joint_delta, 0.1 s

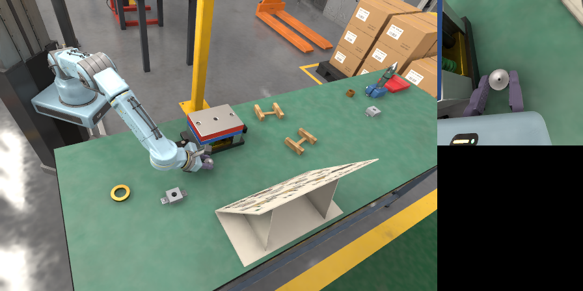R joints 34 61 10 65 -101 -53 -94, 770 -235 28, 70 46 -54, 54 -84 0, 34. Torso joints 428. Camera 855 -786 765, -8 66 -74, 96 26 13

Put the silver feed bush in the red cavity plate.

R499495499500499497507489
